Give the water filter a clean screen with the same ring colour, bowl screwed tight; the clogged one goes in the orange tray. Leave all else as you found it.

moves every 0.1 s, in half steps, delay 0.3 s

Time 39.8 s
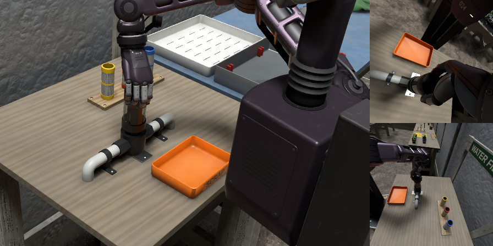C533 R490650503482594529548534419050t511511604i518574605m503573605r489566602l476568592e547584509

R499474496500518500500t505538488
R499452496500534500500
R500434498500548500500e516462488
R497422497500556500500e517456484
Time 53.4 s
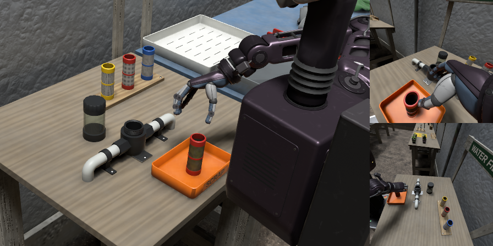C533 R520655504475585455411498545063t512502604i518577606m503577605r489577602l477576591e619609519

R448490614499562504500
R448496614497564505500
R447500612497566505500e437504520
R447504612499568504500e422500519
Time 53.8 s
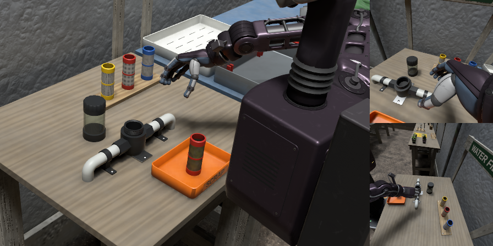C533 R510652525458584466433497574063t512502604i518577606m503577605r489577602l477576591e611607522

R445504613499570504500
R445504611499568504500
R446506608498568502500
R448506606498566502500e387506500
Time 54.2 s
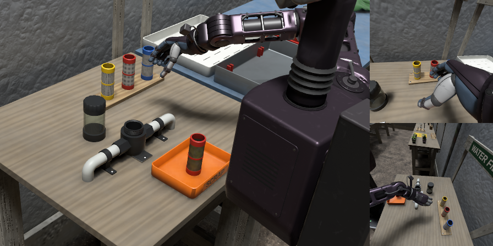C533 R499652549444582487474498597063t512502604i518577606m503577605r489577602l477576591e597607525

R456506588498556502500
R467502563500540502500
R481502535500524502500
hold
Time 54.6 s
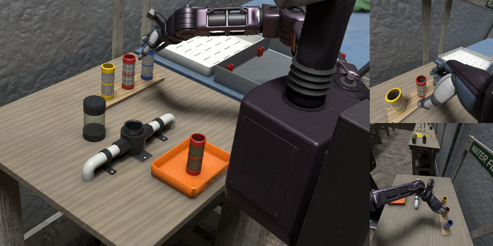C533 R489653571442581510517500598063t512502604i518577606m503577605r489577602l477576591e575609526

hold
hold
R496512499t500506500i499496500m500495500r500495500l500496500
R492524500l500495500
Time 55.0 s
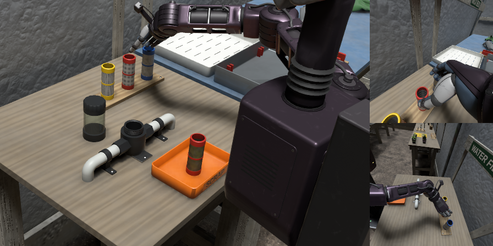C533 R486653576442580516528501596063t512502604i518577606m503577605r489577602l477576591e569610525

R487542499m500495500r500495500l500496500
R484552500t500504500i500496500m500496500r500496500l499500499
R482556500i500496500l499502499
R484550502t501500500i500501500m499500500l499503498
